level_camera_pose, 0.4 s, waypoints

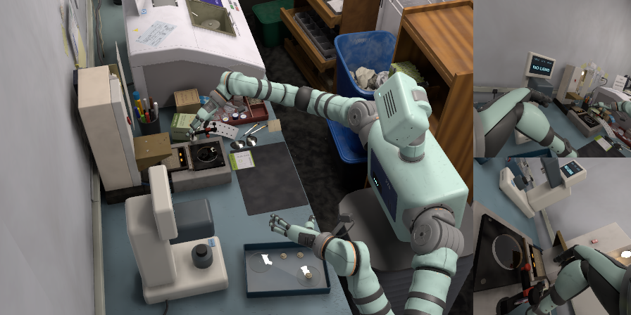R -178 1259 1319, -47 88 -8, -55 -36 -76, 60, tips 12 -11 103, 13 88 104, 6 37 62. L 106 1087 811, -11 44 89, 99 10 7, 81, tips 13 10 103, 18 -89 104, 3 -89 105. Camera 1387, -2 73 69, 100 3 0
R456815580453588492445464424060t500500500i500500500m500500500 L526772453489544589599510507081t500500500i500500500m500500500

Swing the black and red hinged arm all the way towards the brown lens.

R457815577453588493445464424060t500500501i500501500m500500499 L526772453489544589599511507081
